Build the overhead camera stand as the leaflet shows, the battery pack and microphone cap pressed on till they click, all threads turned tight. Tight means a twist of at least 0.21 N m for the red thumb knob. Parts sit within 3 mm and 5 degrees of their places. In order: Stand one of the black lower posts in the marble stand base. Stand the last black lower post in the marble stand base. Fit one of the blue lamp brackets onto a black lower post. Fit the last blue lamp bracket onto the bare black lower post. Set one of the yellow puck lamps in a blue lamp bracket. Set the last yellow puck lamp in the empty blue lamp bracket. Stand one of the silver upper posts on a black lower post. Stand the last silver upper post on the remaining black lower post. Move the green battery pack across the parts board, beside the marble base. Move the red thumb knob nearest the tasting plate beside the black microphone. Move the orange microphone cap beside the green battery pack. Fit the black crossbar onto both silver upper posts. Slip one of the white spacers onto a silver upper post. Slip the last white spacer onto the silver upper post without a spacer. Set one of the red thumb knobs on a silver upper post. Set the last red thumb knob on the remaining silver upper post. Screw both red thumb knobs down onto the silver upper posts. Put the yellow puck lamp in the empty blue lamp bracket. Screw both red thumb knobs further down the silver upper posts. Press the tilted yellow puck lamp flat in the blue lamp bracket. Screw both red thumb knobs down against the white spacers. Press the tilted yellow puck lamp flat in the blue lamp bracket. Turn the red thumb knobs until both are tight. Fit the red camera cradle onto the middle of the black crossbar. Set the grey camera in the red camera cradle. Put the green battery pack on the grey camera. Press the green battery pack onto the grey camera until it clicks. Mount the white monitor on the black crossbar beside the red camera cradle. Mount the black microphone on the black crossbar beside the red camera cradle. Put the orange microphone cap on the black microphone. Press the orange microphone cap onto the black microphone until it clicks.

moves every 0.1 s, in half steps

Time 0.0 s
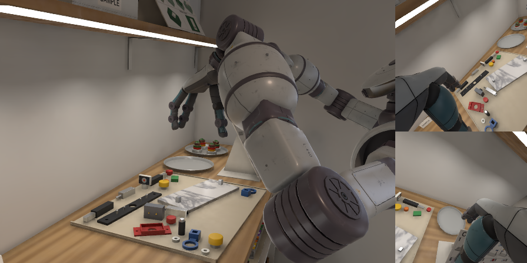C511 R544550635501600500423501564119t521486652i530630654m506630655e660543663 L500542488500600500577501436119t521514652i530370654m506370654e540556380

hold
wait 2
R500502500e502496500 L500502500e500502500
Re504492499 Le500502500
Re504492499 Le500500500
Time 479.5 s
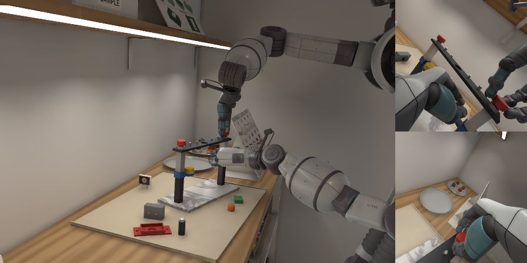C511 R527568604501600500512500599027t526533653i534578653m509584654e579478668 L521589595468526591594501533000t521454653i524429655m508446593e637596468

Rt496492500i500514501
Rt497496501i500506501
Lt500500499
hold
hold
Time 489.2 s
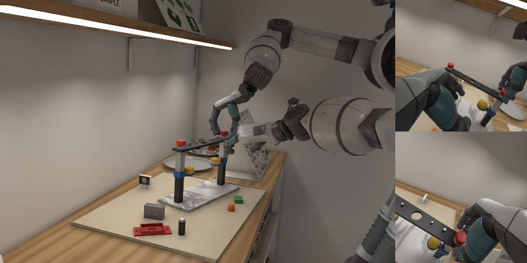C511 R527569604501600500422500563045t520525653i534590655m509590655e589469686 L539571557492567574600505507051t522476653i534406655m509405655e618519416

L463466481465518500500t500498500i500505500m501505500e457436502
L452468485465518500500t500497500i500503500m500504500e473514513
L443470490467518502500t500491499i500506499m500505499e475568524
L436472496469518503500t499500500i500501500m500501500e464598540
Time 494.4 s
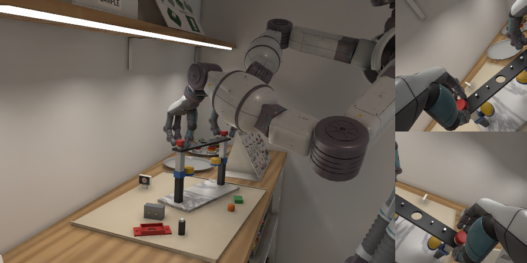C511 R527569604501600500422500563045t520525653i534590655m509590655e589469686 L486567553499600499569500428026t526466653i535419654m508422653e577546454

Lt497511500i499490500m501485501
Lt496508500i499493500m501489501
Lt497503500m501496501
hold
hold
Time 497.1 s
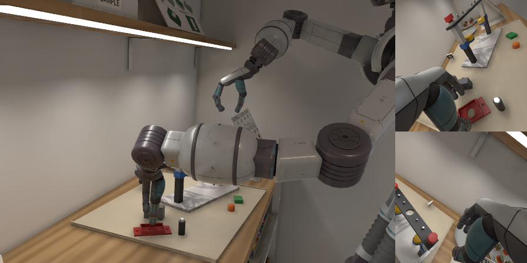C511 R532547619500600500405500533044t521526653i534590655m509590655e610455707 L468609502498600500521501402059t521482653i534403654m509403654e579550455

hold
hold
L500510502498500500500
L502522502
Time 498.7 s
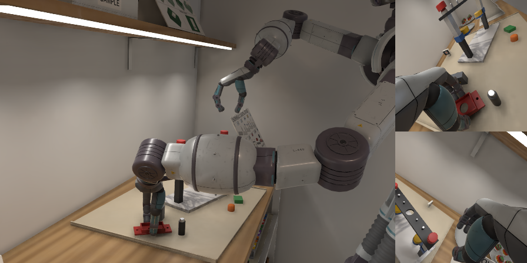C511 R532547619500600500405500533044t521526653i534590655m509590655e610455707 L468616502498600499521500402046t522475653i533409655m509409655e580553457

L500464500t500492499i499506499m500507498
L500466500i500506499e499482486
L500476500t500491499
hold
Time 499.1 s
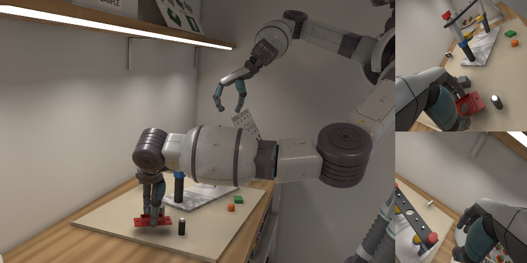C511 R532547619500600500405500533044t521526653i534590655m509590655e610455707 L468611502498600499521500402045t522476653i534410654m509411654e579550455

hold
hold
L500486500
L500468500
L498442500
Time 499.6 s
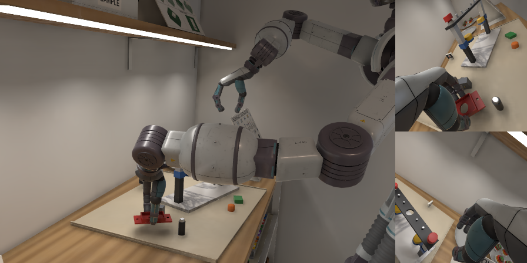C511 R532547619500600500405500533044t521526653i534590655m509590655e610455707 L468608502498600499521500402045t521476653i534411654m509411654e579549454

L502426500
L509410506500498500500
L518404515500496498500
L534406526500492498500
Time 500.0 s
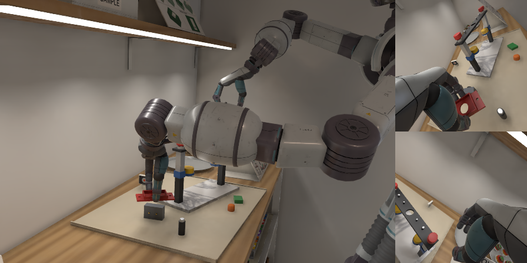C511 R532547619500600500405500533044t521526653i534590655m509590655e610455707 L470590504498600499523499403045t521476653i534411654m509411654e580543449

L548416537500488500500
L563432546500484500500e538470450
L572446554502482498500e541470451
L576460561502480498500
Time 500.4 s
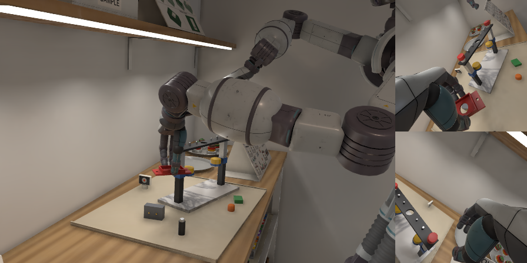C511 R532547619500600500405500533044t521526653i534590655m509590655e610455707 L483575513498600499533499406045t521476653i534411654m509411654e587537439

L580472565502480498500
L577474571502478498500
L570472576502478498500
L560472584502478500500
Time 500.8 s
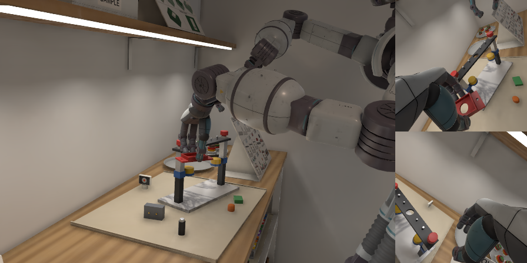C511 R532547619500600500405500533044t521526653i534590655m509590655e610455707 L499569528499600499548499412045t521476653i534411654m509411654e593533433

L548472592502478500500
L533470597502478498500
L520472601502478498500
L508472603500478500500t501490499i499504500
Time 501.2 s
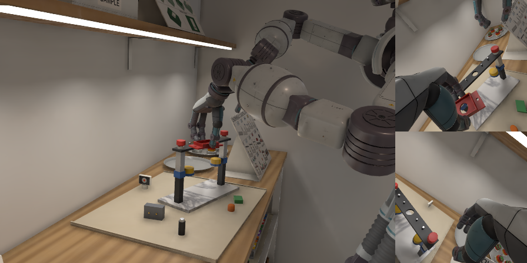C511 R532547619500600500405500533044t521526653i534590655m509590655e610455707 L507563548499600500562500421045t521476653i534411654m509411654e587538440

L500474604500480500500
L496478601500480500500
L497486595500482500500
L497500583500484500500
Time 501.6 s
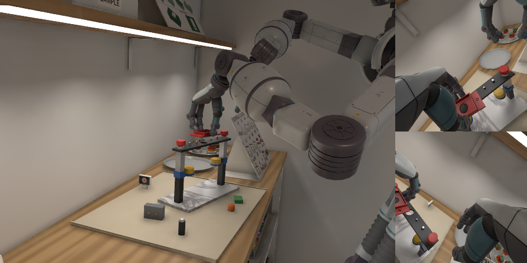C511 R532547619500600500405500533044t521526653i534590655m509590655e610455707 L506558569500600499573499431045t522476654i533410655m509411654e575547458

L498514569502486500500
L498528542
L499530518500496502500
L500520502
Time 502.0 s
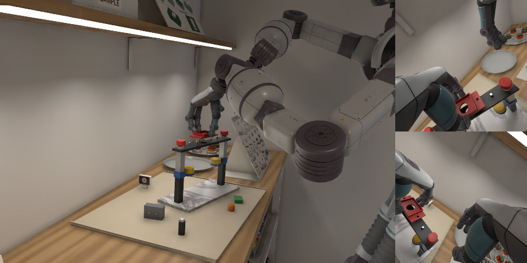C511 R532547619500600500405500533044t521526653i534590655m509590655e610455707 L506563579500600500577500436045t522476654i533410655m509411654e571552467

hold
hold
hold
L500504500
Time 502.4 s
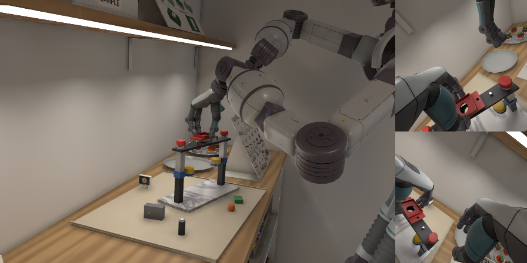C511 R532547619500600500405500533044t521526653i534590655m509590655e610455707 L506564579500600500577500437045t522476654i533410655m509411654e571552466

L500506500500502500500
L500508498
L500508498
L500510500
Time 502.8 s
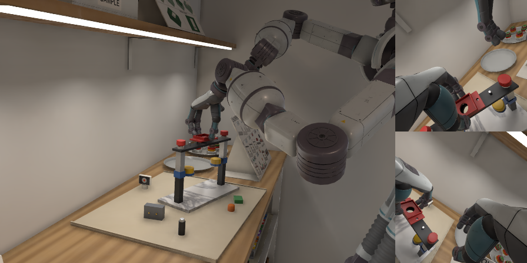C511 R532547619500600500405500533044t521526653i534590655m509590655e610455707 L506566579500600500577500436045t522476654i533410655m509411654e572552466

L500510502
hold
L500502500
hold
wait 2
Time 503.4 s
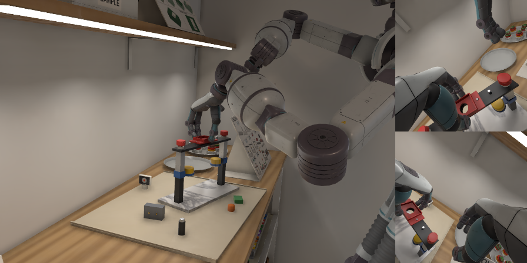C511 R532547619500600500405500533044t521526653i534590655m509590655e610455707 L506567579500600500577500436045t522476654i533410655m509411654e573553466

L500502500500500498500
L500504500
L500506500
L500506500t500493499i500503499m499504499
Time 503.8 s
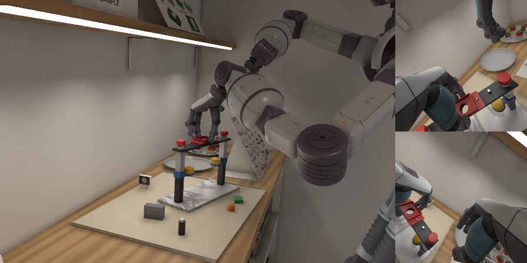C511 R532547619500600500405500533044t521526653i534590655m509590655e610455707 L506568579501600500577499436045t522476654i533410655m509411654e573553466

L500506500t500497500i500501500m500501500
L500504500t500501500i500499500m500499500
hold
Lt500501500i500499500m500499500
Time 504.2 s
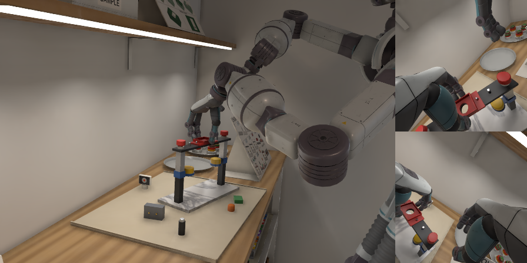C511 R532547619500600500405500533044t521526653i534590655m509590655e610455707 L506568579500600500577499436048t522477654i533409655m509409654e573553466

L500502500t500501500i500499500m500499500
L500500500t500503500i500497500m500497500
L500490500t500506500i500493500m500494500
L500478500t500504500m500494500
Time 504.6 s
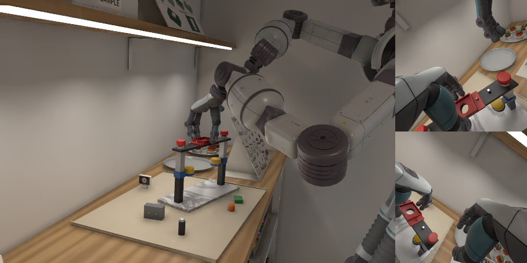C511 R532547619500600500405500533044t521526653i534590655m509590655e610455707 L506567579500600500577499436057t521481654i533404655m509405654e573553466

L500466500
L500460500
L500464500i500500499
L500474500
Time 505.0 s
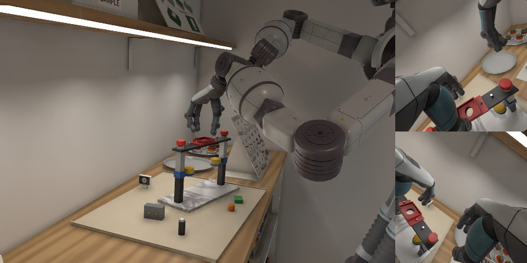C511 R532547619500600500405500533044t521526653i534590655m509590655e610455707 L506560579500600500577499436060t521482654i533402654m509402654e570551467

L500486502
hold
L500500500
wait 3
Li500499501m500501500
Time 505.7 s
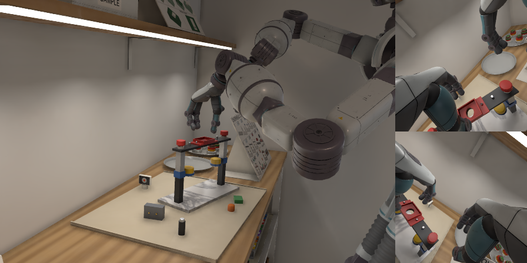C511 R532547619500600500405500533044t521526653i534590655m509590655e610455707 L506559579500600500577499436060t521482654i533402654m509402654e570550467

Lt500507501i498491502m499512496
Lt500518501i494480502m498531476
Lt500526499i493474499m499539454
Lt500523497i492479496m500527449
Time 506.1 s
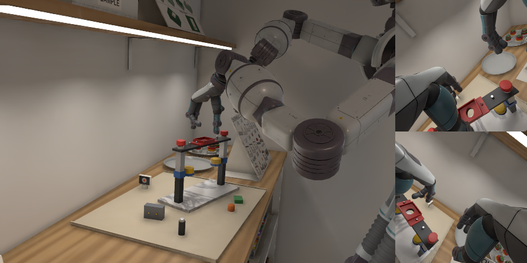C511 R532547619500600500405500533044t521526653i534590655m509590655e610455707 L506559579501600500577499436072t521500655i528381656m507435628e570550467

Li493490496m501511466
Lm501501487
Lm501501495
Lt500501500
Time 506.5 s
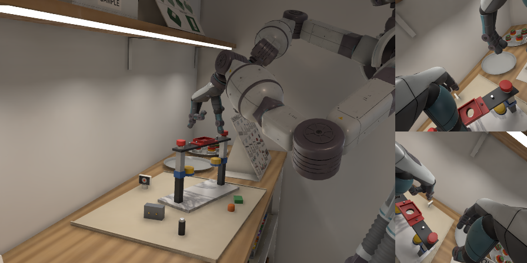C511 R532547619500600500405500533044t521526653i534590655m509590655e610455707 L506559579501600500577499436083t521513652i522376654m509445595e570550467

hold
hold
hold
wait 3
L495488493504500501500t500499500i500501500
